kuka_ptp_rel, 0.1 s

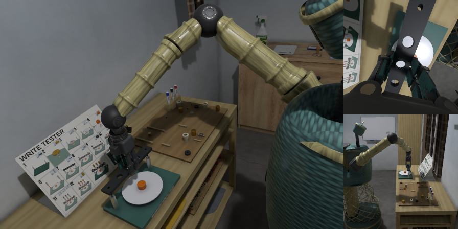R joints 128 5 50 96 -49 -58 -25, 696 136 145, 0 0 -100, -100 -1 0, 42. Torso joints 539. Base. Camera 105 595 794, 51 -68 -53, -84 -52 -13

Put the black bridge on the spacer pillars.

PTP_REL {A1 -0.49, A2 0.31, A3 0.33, A4 -0.01, A5 -0.42, A6 -0.13, A7 0.17}
GRIP(31.7)
